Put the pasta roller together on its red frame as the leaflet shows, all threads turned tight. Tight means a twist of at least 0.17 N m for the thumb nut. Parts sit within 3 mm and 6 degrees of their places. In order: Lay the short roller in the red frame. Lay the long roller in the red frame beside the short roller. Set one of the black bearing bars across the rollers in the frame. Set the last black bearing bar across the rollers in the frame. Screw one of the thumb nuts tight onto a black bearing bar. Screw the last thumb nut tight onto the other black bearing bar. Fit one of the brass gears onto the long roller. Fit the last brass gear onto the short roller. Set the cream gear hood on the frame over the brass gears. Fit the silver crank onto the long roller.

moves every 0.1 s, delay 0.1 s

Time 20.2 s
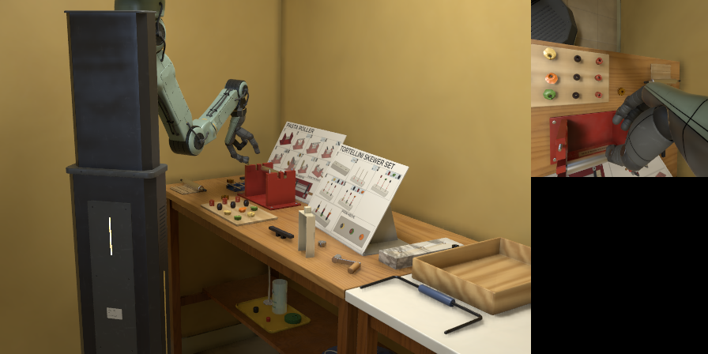C514 R487626864564576509425559530038t519528648i530584650m508584649r487549580e437598788

R476506515508526506500
R475509518508525506500
R474512521509525506500
R474514524509526506500
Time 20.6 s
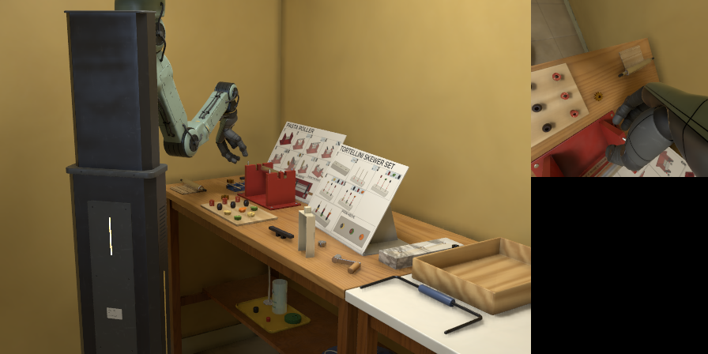C514 R477628870559581496437549560038t519528648i530584650m508584649r487549580e432600787

R473515525509526505500
R473515526509525505500
R473515526509525505500
R474516527509526505500
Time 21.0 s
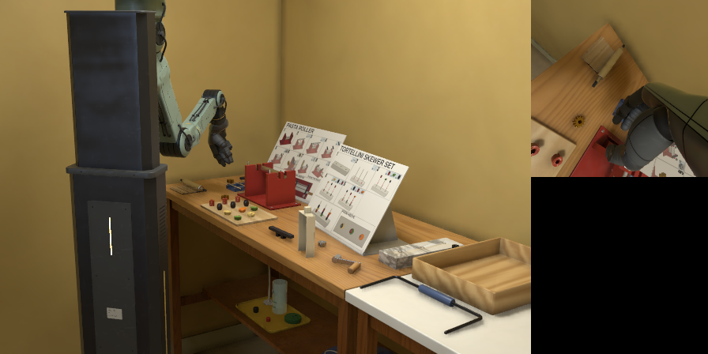C514 R464636882546587484468533589038t519528648i530584650m508584649r487549580e426600788

R474516527509526505500
R474515527509525505500
R475513526510525505500
R476511524510525505500
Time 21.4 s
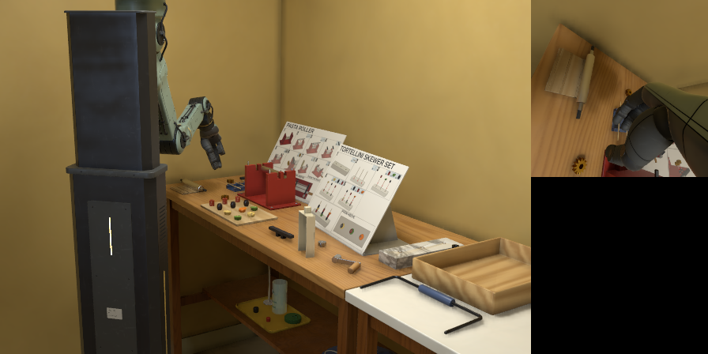C514 R452643894531593480504520598038t519528648i530584650m508584649r487549580e421599793

R477509523509525505500
R477506522509526505500
R478504519510526505500
R479502518510525505500
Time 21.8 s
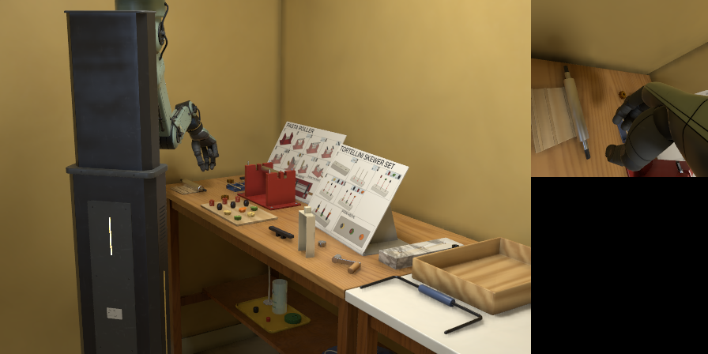C514 R442646903518597482537510592038t519528648i530584650m508584649r487549580e416596798

R479502516510525506500
R480501516510525505500
R482503515509524505500
R483505513508521505500
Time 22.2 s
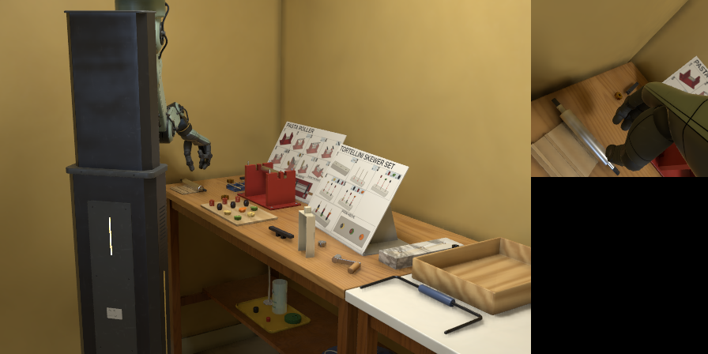C514 R431648912504600494572501569038t519528648i530584650m508584649r487549580e411592804

R489511508506513503500
R495514503503506501500
R499509501
hold
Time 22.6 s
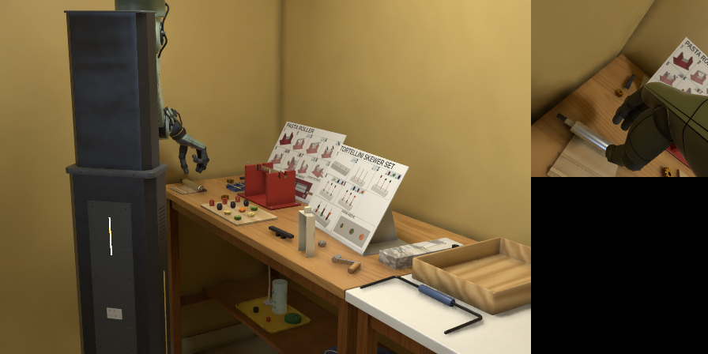C514 R427653915500600501583499555038t519528648i530584650m508584649r487549580e407588809

hold
R500506500
R500514501499500500500
R500521501
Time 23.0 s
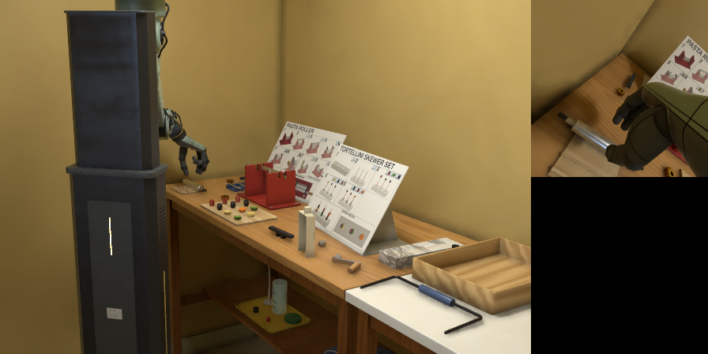C514 R427655916500600501583500555038t519528648i530584650m508584649r487549580e407588809

R500523501
R500521501
R500517500
R500513500
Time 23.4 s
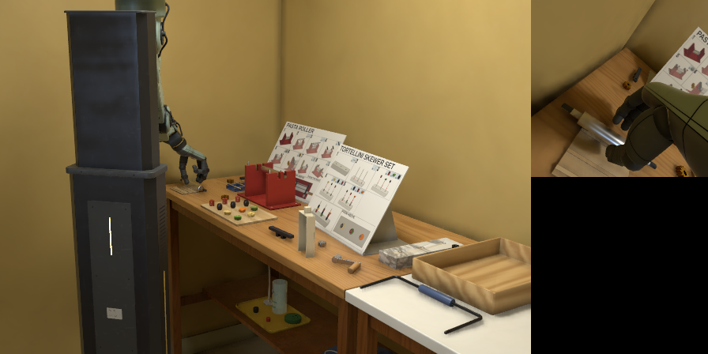C514 R427664916500600500583500555038t519528648i530584650m508584649r487549580e407585812

R500509500
R500505500
hold
hold
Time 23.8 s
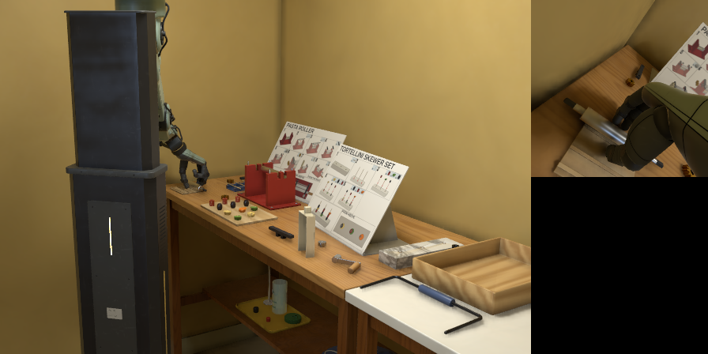C514 R427668916500600500583500555038t519528648i530584650m508584649r487549580e407583814

hold
Rt500503500i500497500m500497500
Rt500505500i500495500m500496500
Rm500496500
Rt500504500i500495500m500496500
Rt500503500i500495500m500496500
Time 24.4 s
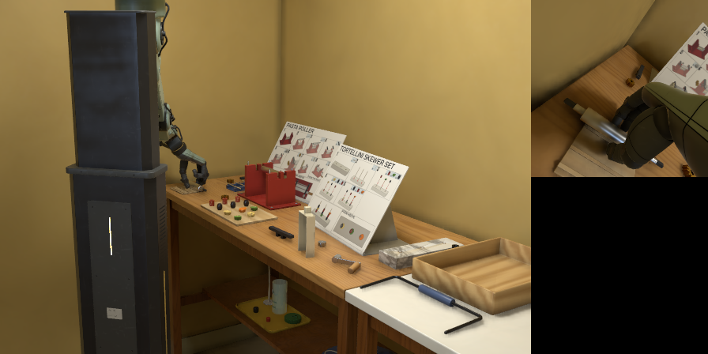C514 R427668916500600500583500555030t519532648i530580650m508581649r487549580e407583814

Rt500503500i500495500m500496500
Rt500503500i500495500m500496500
Rt500503500i500501500m500496500
Rt500499500i500499500m501500500
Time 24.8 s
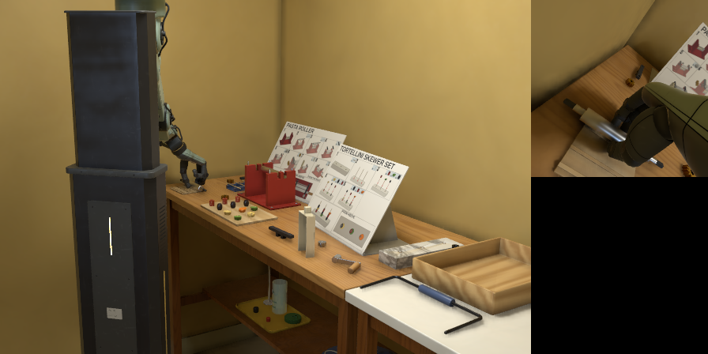C514 R427668916500600500583500555023t519534648i531576650m508577650r487549580e407583814

Rt501513497i499493498m500495498r500500498
Rt503527491i498485495m499488494r500500496
Rt504536485i497481493m499483492
R500495500t504535486r500500496
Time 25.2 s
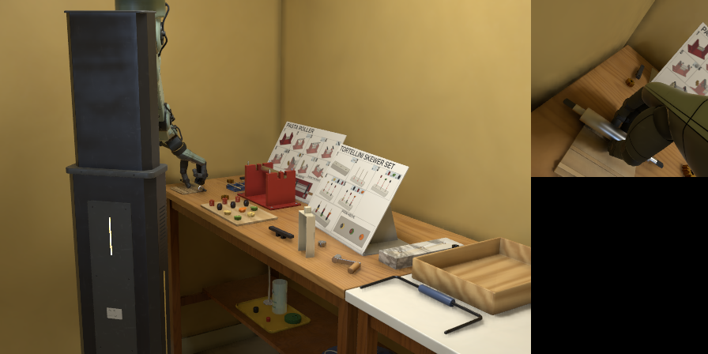C514 R427668916500600500583500555020t519536648i531575650m508575649r487549578e407583814

R500487500t504535486i497481493m499483493r500500497
R503475499500500498500r500500497
R508463496500500496500r500501497
R517459492501501492500
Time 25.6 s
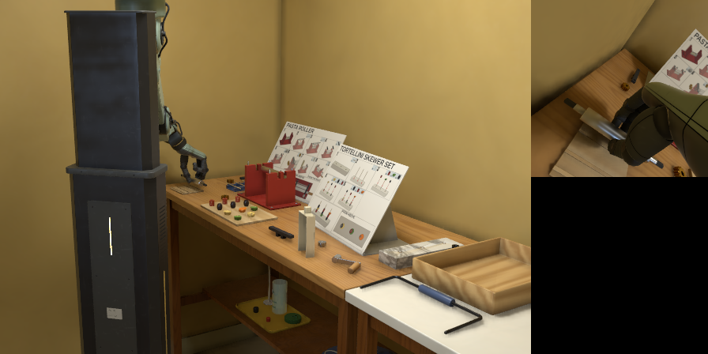C514 R428660916502600500583498555018t519537648i530574650m508574649r487549573e407586811

R527461487502503486500m499483492r500501497
R534466484503503483500
R538470484504502483500i498481493r500501497
R541472484506501484500
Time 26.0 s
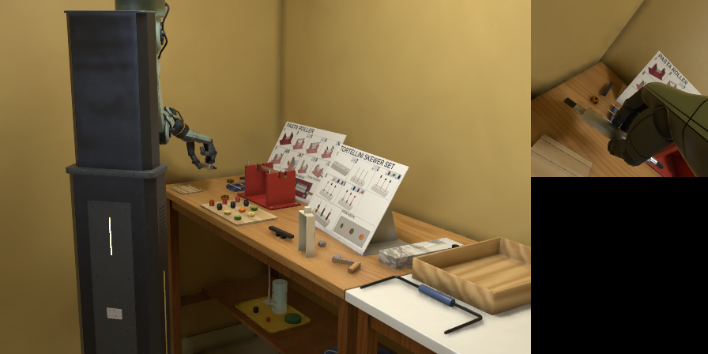C514 R441644910522597504583479552018t519537648i530574650m508574649r487550570e408592803

R542473484508500485500
R543474483509500486500r500501499
R543476483510499486500
R543477482510499486500
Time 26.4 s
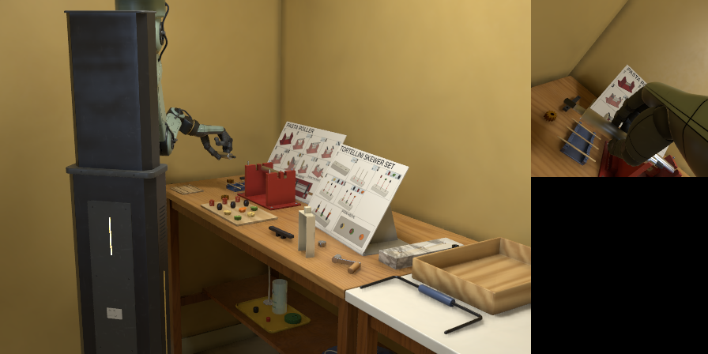C514 R458633904541590514577458549018t519537648i530574650m508574649r487551568e411600792

R543479481511499487500
R544480480512498487500
R544483479512498486500
R544487476512499486500
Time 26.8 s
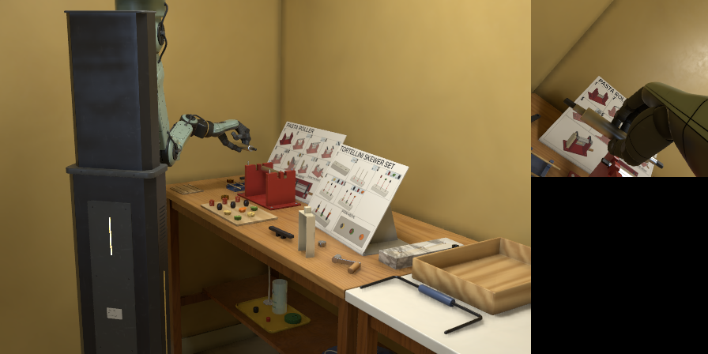C514 R481622895559575531563434540018t519537648i530574650m508574649r487551568e416606778

R542493471512499487500
R535503466510499488500
R525515463508500489500
R516524464506500491500
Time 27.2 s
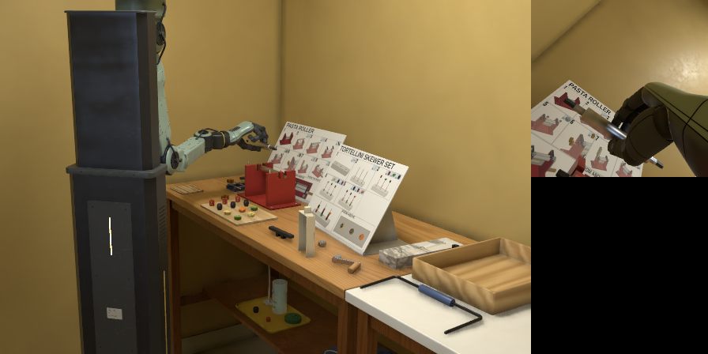C514 R499620882571556542548417530018t519537648i530574650m508574649r487551568e418610765

R510529467504500494500
R506529474503501496500
R503524486502501497500
R501516496
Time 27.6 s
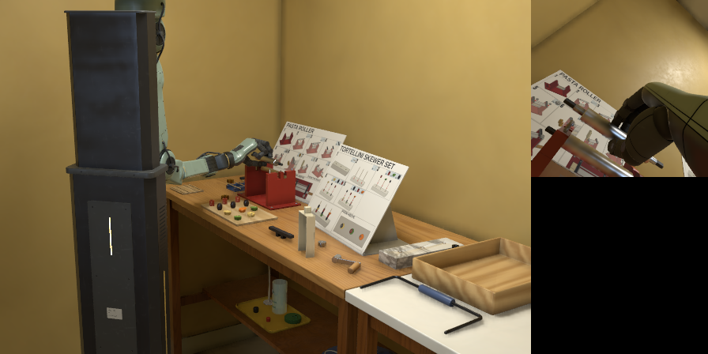C514 R503632868575548545541412525018t519537648i530574650m508574649r487551568e416612755

R500507500
hold
hold
hold
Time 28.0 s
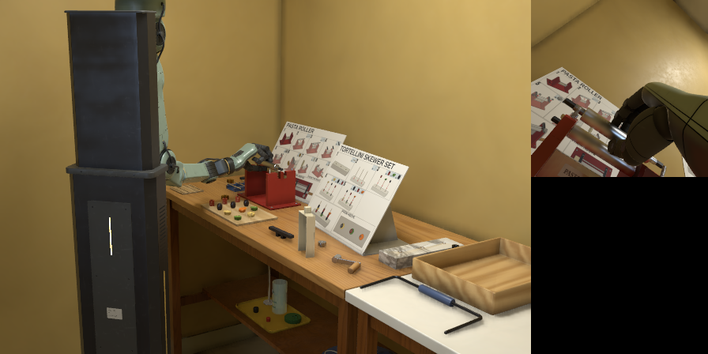C514 R503635868576547545540412524018t519537648i530574650m508574649r487551568e416612755

hold
R500504499500499500500
R499508499500498500500
R499511499
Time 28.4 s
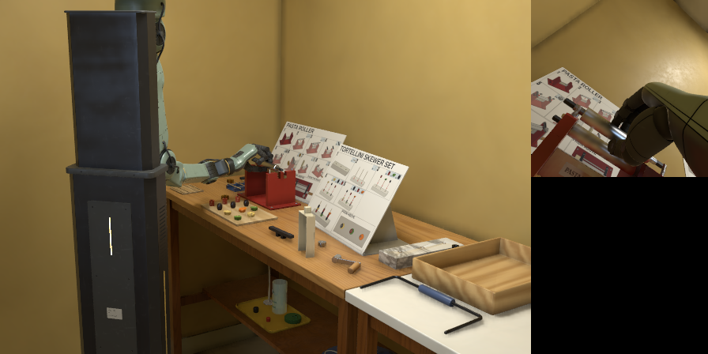C514 R503637868575547546540412525018t519537648i530574650m508574649r487551568e416612755

R500511499
R500512499
R499513500
R499510500
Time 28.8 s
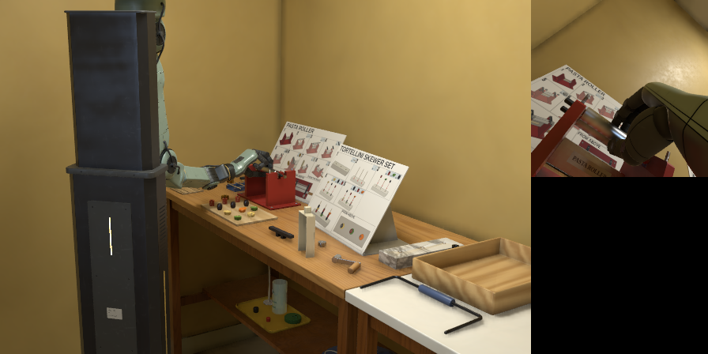C514 R503641868575547547540412525018t520537648i530574650m508574649r487551568e417612757

R499506499
hold
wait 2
Rt501518494i499491497m500491496
Rt501500500i500499500m500499500
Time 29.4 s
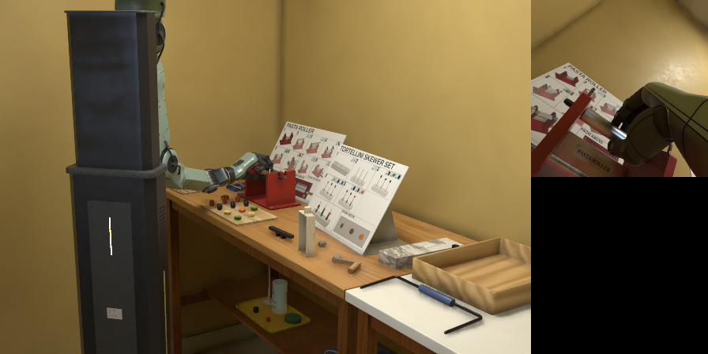C514 R503644868575547547540412525019t520536648i530575650m508574649r487551568e417612758

Rt500499500i500501500m500501500
R499501500
Rt500500499i500501500m500501500
Rt500499500
Rt500495500i500504500m500504500r500500501
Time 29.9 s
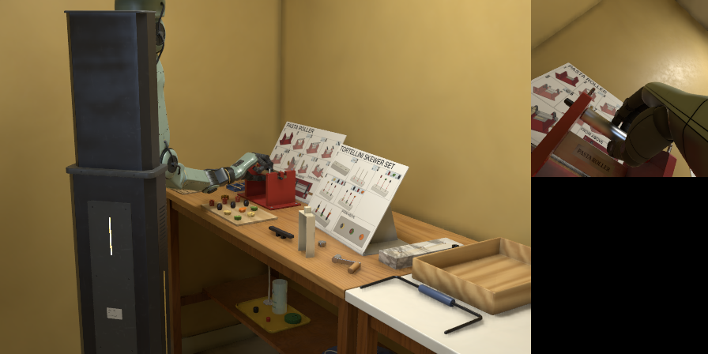C514 R503644868575547547540412525023t520535648i531577650m508577650r487551568e417612758

Rt500496500i500505499m500505499r500498505
Rt500497500i500505499m500505499r500499506
Ri500502500m500502500r500499506
R498497498r500499506
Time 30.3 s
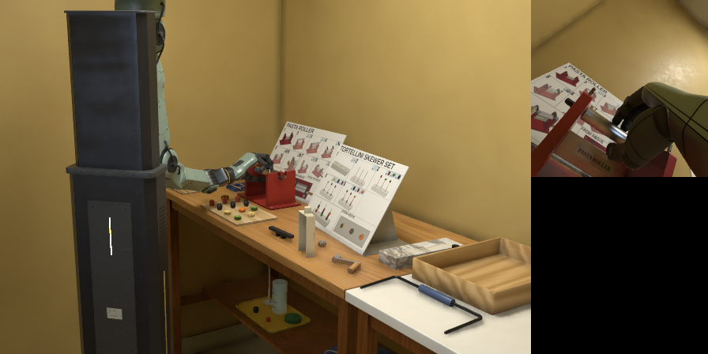C514 R503645868575547547540412525032t520531648i531582650m508582649r487550573e417612758

R494493496i500499500r500499505
R488489493t500501500i500499500m500499500r500499504
R484485489
R485485489
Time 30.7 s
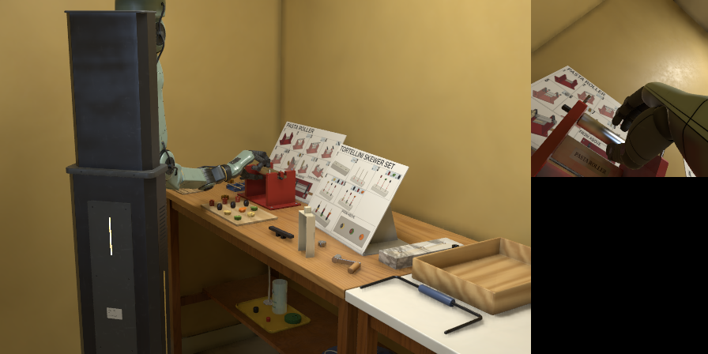C514 R500642866575547547540412525032t520530648i531581650m508582650r487549578e415612754

R488489492r500500501
R493494496
R498497499
R500500500
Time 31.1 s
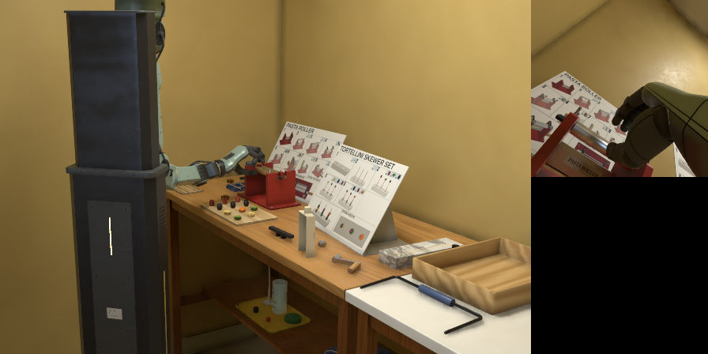C514 R494637863575547547540412525031t520531648i531581650m508581650r487549580e412613748

hold
hold
R499494494499503503500t500501500i500498500m500499500
R499488487498507506500t500506499i500496499m500497499r500500499
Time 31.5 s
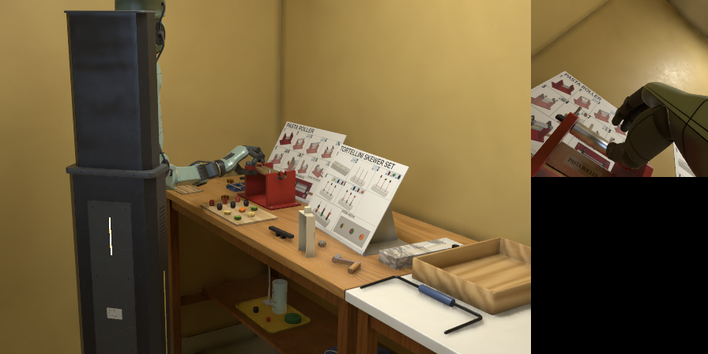C514 R494637862575548546541412525031t520531648i531581650m508581650r487549580e412613748

R499483482497510508500t500500501i500499500m500499500r500499500
R500481478497512509500t500503500i500498500m500498500
R500482476496512510500t501511497i499494498m500494498r500500497
R506485471494511513500t500499500i500501500m500500501r500501500
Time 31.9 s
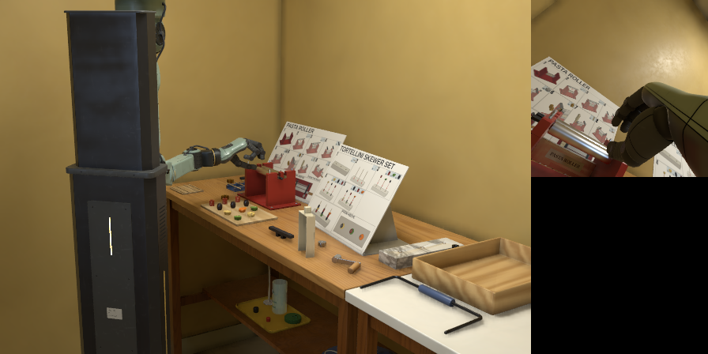C514 R494630853574559532555419521026t520534648i531578650m508579649r487548580e411613743

R512488465491510515500m500502501r500500501
R518495460489506515500r500500502
R524502459488501515500
R526507458488499515500
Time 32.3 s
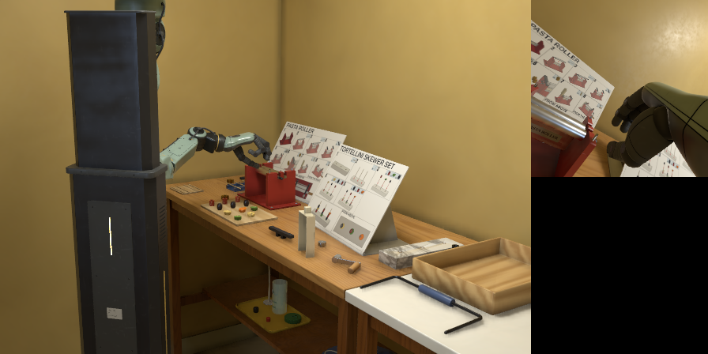C514 R499627836561578515574437524028t520533648i531580650m508579650r487548580e409613739

R526510459489497514500
R524511460490496512500
R522512460490496512500
R520513459491495512500
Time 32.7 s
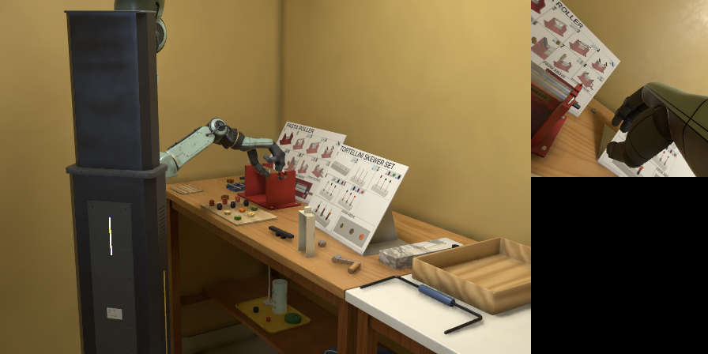C514 R510632817542591504584459536028t520532649i531580650m508580650r487548580e406613737

R517513458493495511500
R513513456494495510500
R510512455496496510500
R506512454498496510500
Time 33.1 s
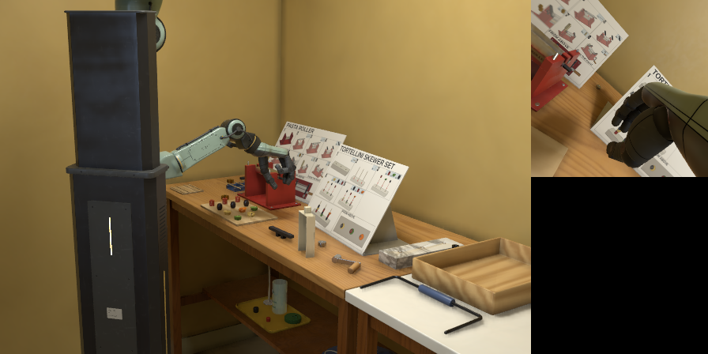C514 R516638797526597498586478546028t520532649i531580650m508580650r487548580e406613739

R503511454499496510500
R501511453499496509500
R500511454500496509500
R499512455500496509500
